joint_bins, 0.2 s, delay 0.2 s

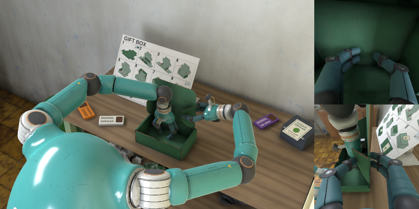R joints 84 55 -51 69 138 -66 12, 610 -82 916, -3 91 -41, 100 3 0, 29, tips 0 -32 145, 12 13 147, -12 14 147. L joints 106 33 -80 75 83 -79 -22, 571 9 780, 8 -1 -100, -4 100 -1, 29, tips 0 24 145, 12 -22 146, -12 -23 147. Torso joints 396. Base. Camera -532 -623 2032, 65 40 -65, 52 -85 0

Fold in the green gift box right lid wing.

128 128 128 128 128 128 128 0 128 129 129 128 125 129 128 124 128 128 128 128 128 128 128 128 78 128 128 128 128 128 128 128 128 128 128 128 128 128
